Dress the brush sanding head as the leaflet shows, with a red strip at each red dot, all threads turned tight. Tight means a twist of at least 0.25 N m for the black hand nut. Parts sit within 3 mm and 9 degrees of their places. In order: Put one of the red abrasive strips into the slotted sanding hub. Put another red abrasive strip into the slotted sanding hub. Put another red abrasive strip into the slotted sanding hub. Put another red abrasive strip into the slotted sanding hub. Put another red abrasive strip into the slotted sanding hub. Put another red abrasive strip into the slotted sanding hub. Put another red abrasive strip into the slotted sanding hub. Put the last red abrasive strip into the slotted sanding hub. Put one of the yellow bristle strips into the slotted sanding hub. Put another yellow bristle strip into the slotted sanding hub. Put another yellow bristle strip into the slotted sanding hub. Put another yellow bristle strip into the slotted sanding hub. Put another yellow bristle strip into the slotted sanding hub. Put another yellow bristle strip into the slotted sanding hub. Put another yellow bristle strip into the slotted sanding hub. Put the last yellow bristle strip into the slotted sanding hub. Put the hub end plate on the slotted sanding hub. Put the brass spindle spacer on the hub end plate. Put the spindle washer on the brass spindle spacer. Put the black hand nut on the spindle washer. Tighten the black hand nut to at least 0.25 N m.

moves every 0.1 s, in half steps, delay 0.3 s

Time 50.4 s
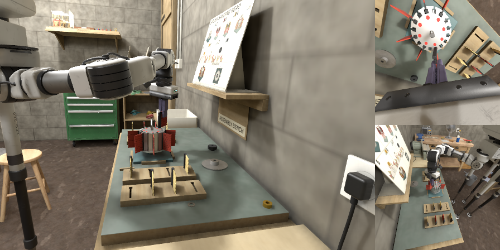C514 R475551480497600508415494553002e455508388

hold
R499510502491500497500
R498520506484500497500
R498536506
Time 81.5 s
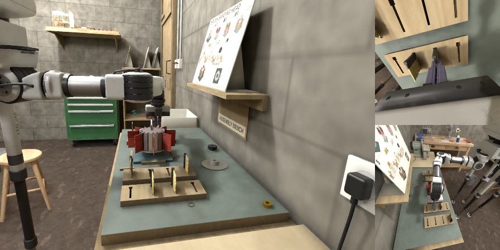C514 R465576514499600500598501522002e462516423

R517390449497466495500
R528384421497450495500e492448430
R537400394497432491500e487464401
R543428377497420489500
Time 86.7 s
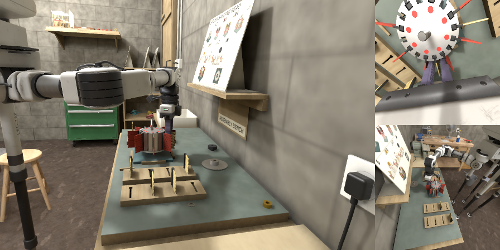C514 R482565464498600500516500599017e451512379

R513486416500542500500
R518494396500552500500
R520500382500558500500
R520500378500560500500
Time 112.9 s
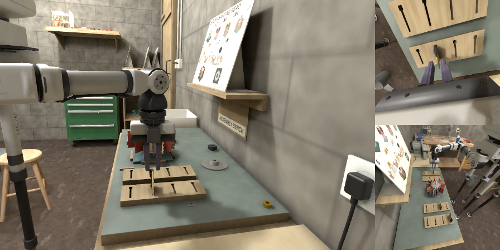C514 R478568392499600500598501522017e406511338

R500538500
R500532500
R499522502500500500483
hold
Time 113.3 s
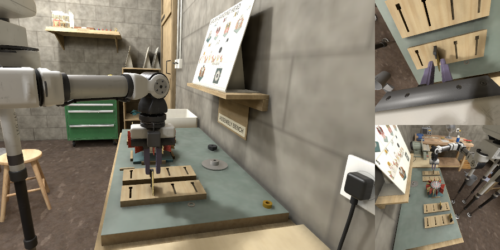C514 R478573392499600500598501522017e406514338

hold
hold
hold
hold
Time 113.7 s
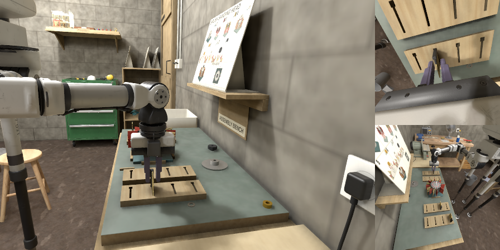C514 R478577392499600500598501522017e406515338

hold
R500490500
R500474500
R498448506500502500500
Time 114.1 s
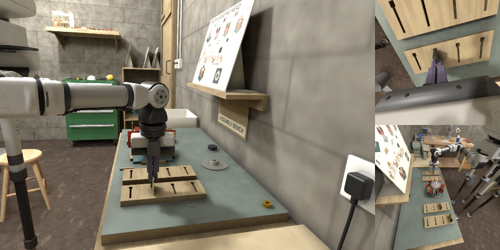C514 R478577392499600500598501522002e406515338

R493424515498508499500
R486402535499520497500
R478390560497530497500
R467400586497542497500
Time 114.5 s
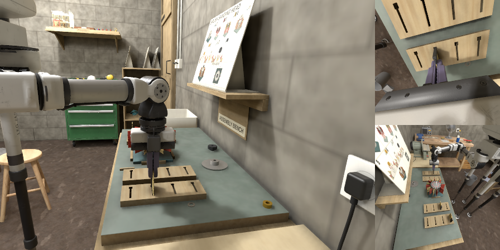C514 R478570393499600500598501521002e406510338

R460420602496552494500
R454448611496558494500
R453470615495560496500
R453490615495560496500
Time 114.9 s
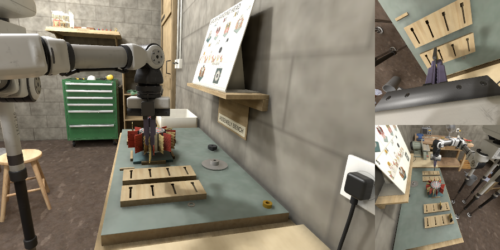C514 R473549406501600497600499498002e411496342

R451498616495560496500e579472573
R451500616494560498500e585484579
R452500613494560500500e591502587
R458502600494554500500e576494589
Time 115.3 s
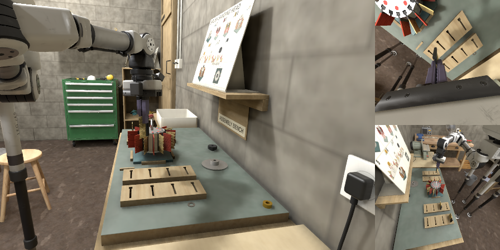C514 R464544429503600491590494458002e424485355

R463504585494544500500e556486580
R474510559496532499500e535486558
R484516537498520499500e528510535
R492516516500510500500e523528514
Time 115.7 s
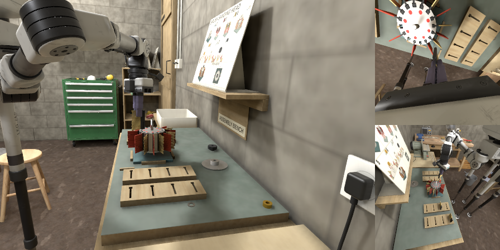C514 R455544451499599486568490427002e439483372

R497510508e516530503
R499504502e507518498
R500502500
hold
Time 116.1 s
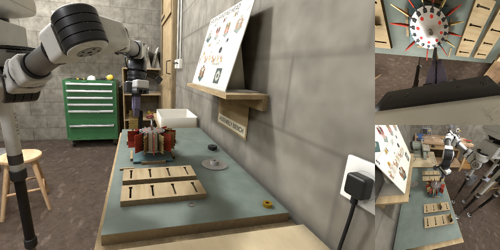C514 R452547458497599484558489419002e444487377

hold
R502508501
R503516499
R503518499
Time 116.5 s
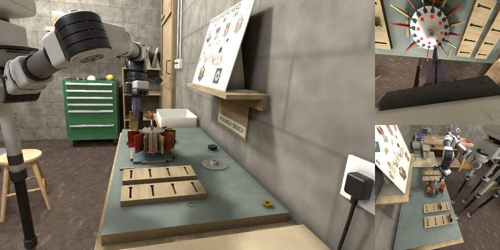C514 R452547458497599484558489419002e444488377

R502512501
R501508509
R501510515502500501500
R500514506511498499500
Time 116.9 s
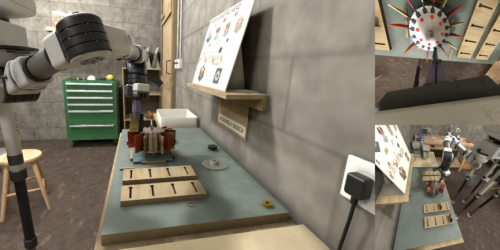C514 R452549458498599484558488419002e445489377

R499512496522498499500
R500510494
R501506498510500501500
R499502502
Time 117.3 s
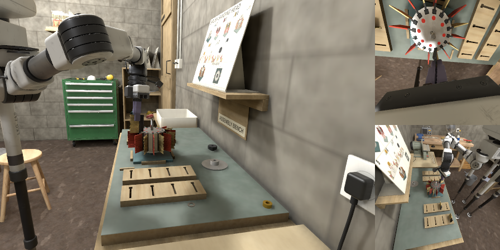C514 R452551458499599489558492419002e444491374

hold
hold
R499508497508500501500
R498518493515500499500
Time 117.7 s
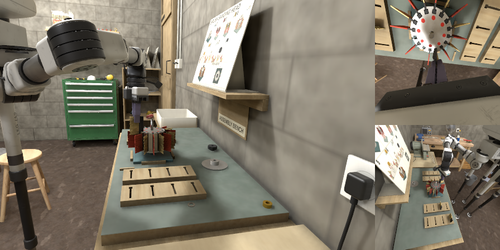C514 R452552457498600493558495419002e443492371

R498534493
R499542497506498500500
R500550500
R500550500
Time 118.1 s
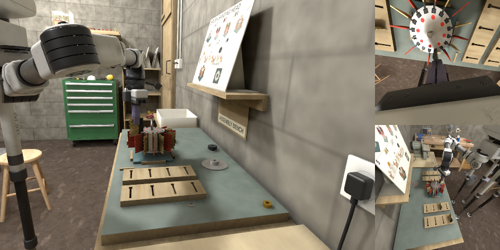C514 R452555456499600500558500419002e441497367

R498542499
R498532499
R498520499
R498512499499500502515
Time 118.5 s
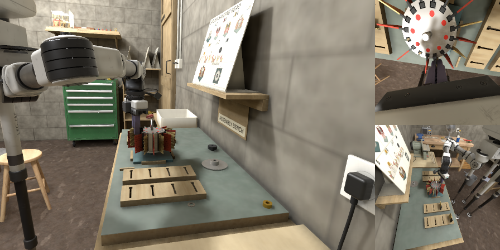C514 R452565456499600500559501419002e442501366

hold
hold
hold
hold
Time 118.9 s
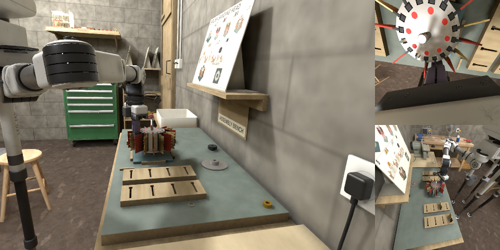C514 R452567456499600500558501419002e442502366

hold
R502498501
R502490501
R500476500
R499460502
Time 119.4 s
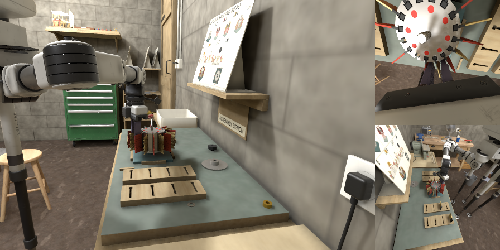C514 R452568456498600500559501419017e442502366

R501452509501494498500
R499462527500482500500
R498480550500470500500
R497492579500452500500e550506578
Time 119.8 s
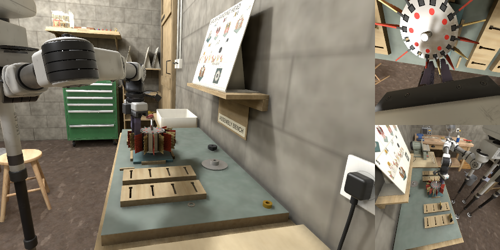C514 R452562457498600500559501419017e442499367

R496498602501438498500e558510599
R495500616501428498500e558514616
R493502622500426500500e551514625
R494506625500424500500e542516628
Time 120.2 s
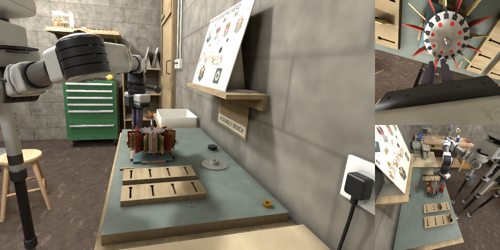C514 R452558469499600500577501437017e450499381

R493514622501426498500e530518624
R496532608503434499500
R495546591502444501500
R498546563502460501500
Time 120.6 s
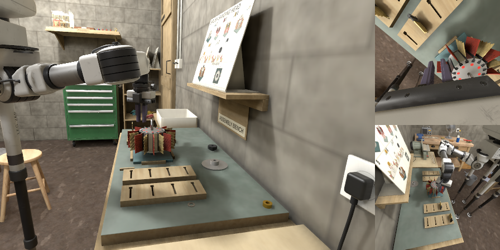C514 R451559493499600499599501484017e459502406

R499534540501476498500
R501518517501490498500
R500506506
R500502500502500501500
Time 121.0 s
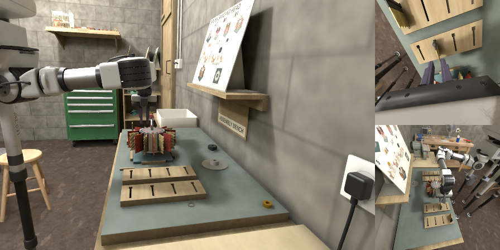C514 R450567509498600499598502519017e461507420

hold
hold
R501510498
R501520498
